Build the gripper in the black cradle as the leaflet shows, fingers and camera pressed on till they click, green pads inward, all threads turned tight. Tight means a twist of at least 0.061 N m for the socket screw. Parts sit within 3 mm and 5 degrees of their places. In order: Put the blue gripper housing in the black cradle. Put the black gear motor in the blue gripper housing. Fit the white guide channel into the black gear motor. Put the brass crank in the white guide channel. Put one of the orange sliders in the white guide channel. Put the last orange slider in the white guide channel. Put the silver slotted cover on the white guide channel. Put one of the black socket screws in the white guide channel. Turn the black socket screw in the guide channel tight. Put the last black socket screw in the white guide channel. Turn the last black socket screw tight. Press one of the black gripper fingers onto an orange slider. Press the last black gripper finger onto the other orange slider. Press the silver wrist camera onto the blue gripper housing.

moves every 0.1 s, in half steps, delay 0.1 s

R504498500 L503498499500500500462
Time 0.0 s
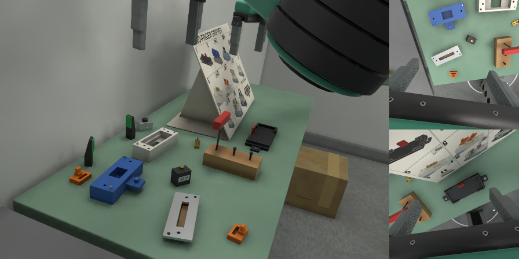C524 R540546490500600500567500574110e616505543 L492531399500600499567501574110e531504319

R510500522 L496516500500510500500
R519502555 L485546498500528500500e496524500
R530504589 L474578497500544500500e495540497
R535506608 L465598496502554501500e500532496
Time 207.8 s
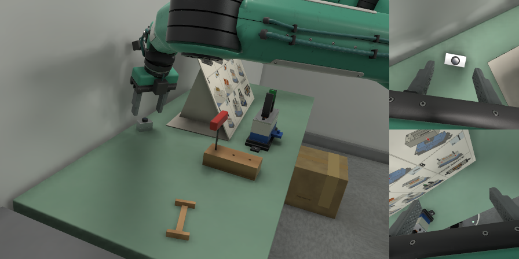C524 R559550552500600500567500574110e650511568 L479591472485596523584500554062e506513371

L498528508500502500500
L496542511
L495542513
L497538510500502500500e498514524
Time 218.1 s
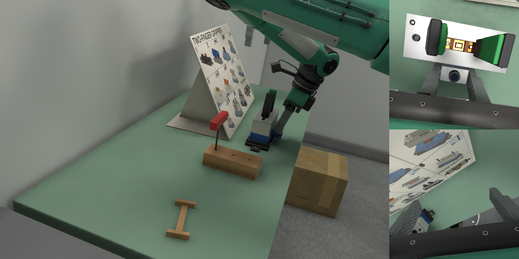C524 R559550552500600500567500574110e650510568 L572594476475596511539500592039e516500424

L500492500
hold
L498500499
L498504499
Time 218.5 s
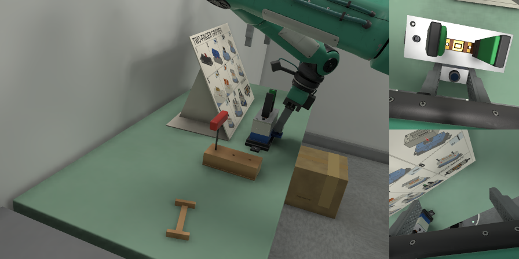C524 R559550552500600500567500574110e650510568 L572593476475596511539500592039e516499424

L501504498
L501506498
L498506499
hold
L501498498
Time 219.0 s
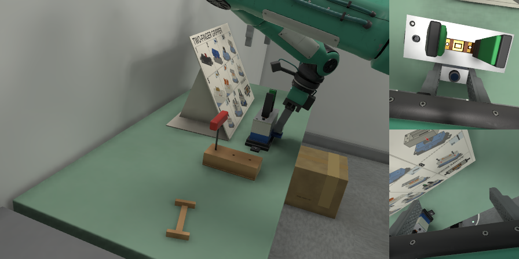C524 R560550552500600500567500574110e650510568 L572594476475596511539500592039e516499424

hold
hold
hold
hold
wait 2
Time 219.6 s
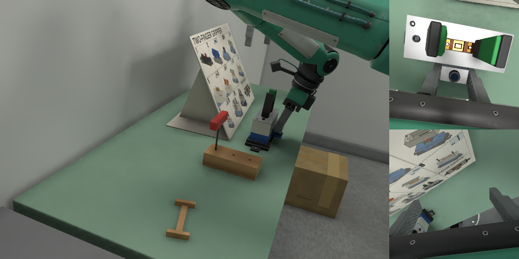C524 R559550552500600500567500574110e650510568 L571594476475596511539500592039e516499424

L501496498
L501494498
L504494498500498500500
L505498496
L504502498
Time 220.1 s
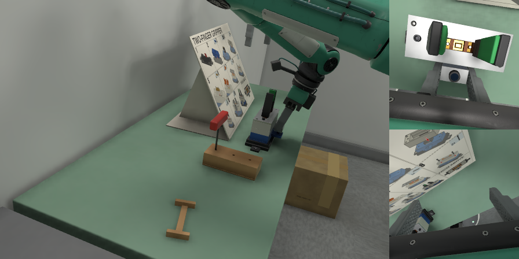C524 R559550552500600500567500574110e650510568 L572593476475596510538500593039e516499424

L501504498
L501504498
hold
L502502497
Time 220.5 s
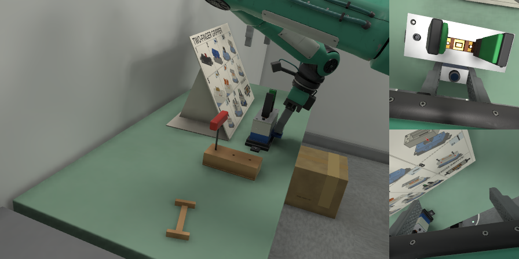C524 R559550552500600500567500574110e650510568 L572594476475596510538500593039e516500424

L501502498
L501504498
L503504499
hold
L504498498
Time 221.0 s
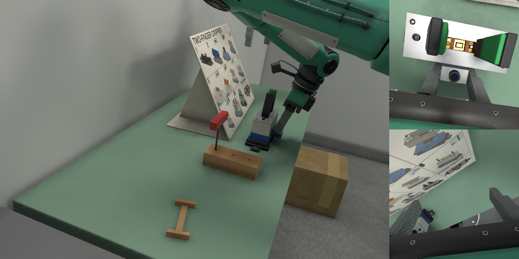C524 R559550552500600500567500574110e650511568 L572594476475596510538500593039e516500424

hold
L502500497
L501502498
hold
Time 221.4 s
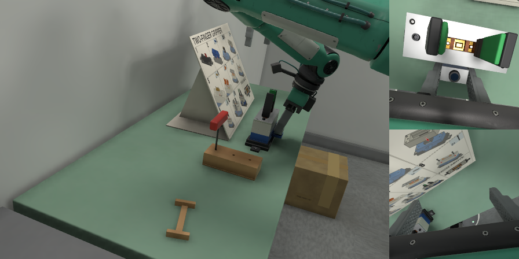C524 R559550552500600500567500574110e650510568 L572594476475596510538500593039e516500424

hold
hold
L498500499
L497502501
L497504501
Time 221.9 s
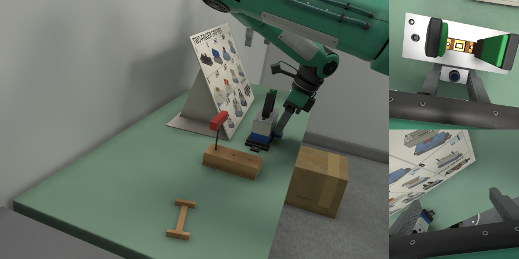C524 R559550552500600500567500574110e650510568 L572595476475596510538500593039e516501424

L497504501
L497506501
L497510501
L496512500
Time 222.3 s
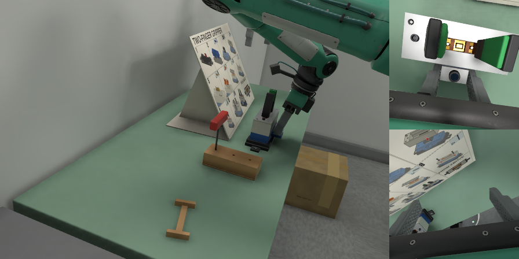C524 R560550552500600500567500574110e650510568 L572595476475596510538500593039e516501424

L495516501
L495518501
L493520500
hold
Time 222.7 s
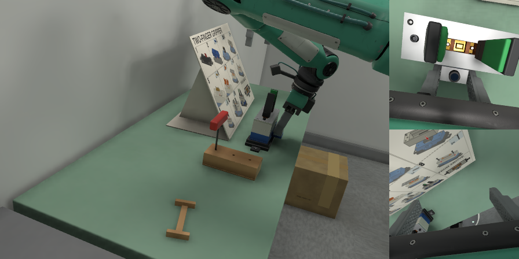C524 R560550552500600500567500574110e650511568 L572596476475596511538500593039e516502424

hold
L495514501
L495510501
L498504499
L501500498
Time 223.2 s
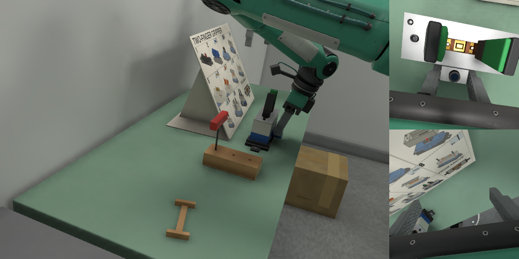C524 R559550552500600500567500574110e650511568 L572596476475596510538500593039e516502424

L504500498
hold
hold
hold
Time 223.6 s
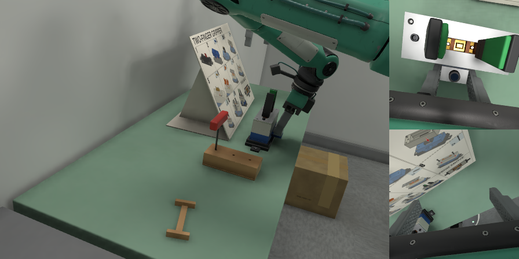C524 R559550552500600500567500574110e650511568 L572596476475596511538500593039e516502424

L503500499500500500517
hold
hold
hold
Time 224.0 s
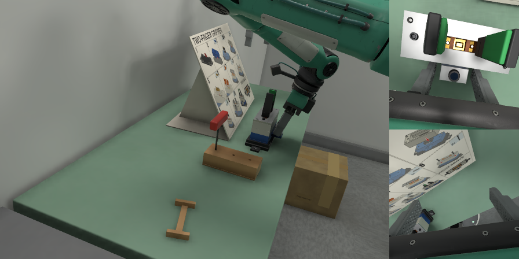C524 R559550552500600500567500574110e650510568 L572596476475596511538500593056e516502425

L501496498
L501480498e502482497
L502460497
L504442493498500496500
L509430484496500491500
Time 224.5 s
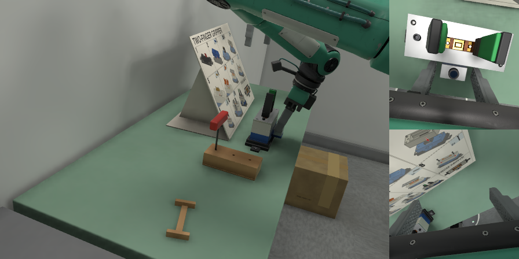C524 R559550552500600500567500574110e650510568 L572592476475596511538500593056e516498424

L516414468494500483500
L524408451491500476500e488458424
L527410446491500476500e489462422
L527418446491500476500e490472425
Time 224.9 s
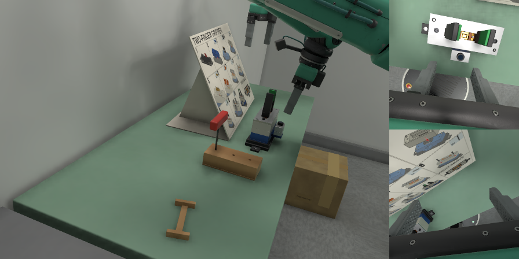C524 R559550552500600500567500574110e650510568 L575575470485599506538500593056e514490412

L523436456492500482500
L517454466494500487500
L511474481495500493500
L504490493
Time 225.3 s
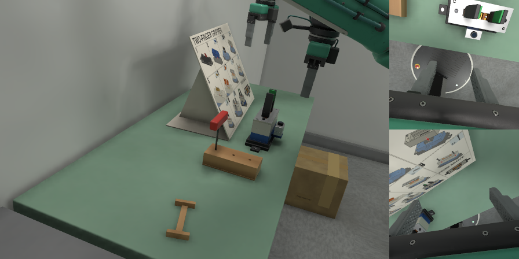C524 R559550552500600500567500574110e650510568 L579561460498600501538500592056e513485400

hold
hold
hold
hold
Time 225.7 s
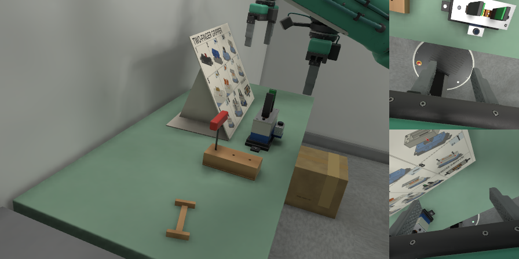C524 R559550552500600500567500574110e650510568 L579560460500600500538500593056e513485399

hold
L501500498
hold
hold
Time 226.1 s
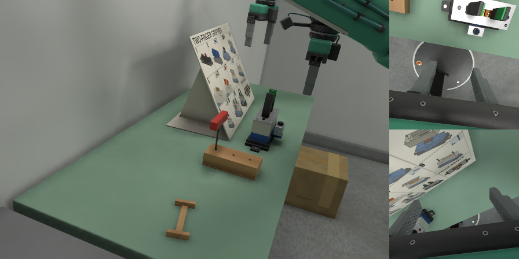C524 R559550552500600500567500574110e650510568 L579560460500600500538500593056e513485399

hold
hold
hold
hold
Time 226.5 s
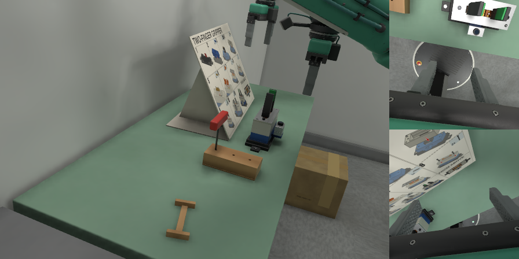C524 R559550552500600500567500574110e650510568 L579561460500600500538500593056e513485399

done
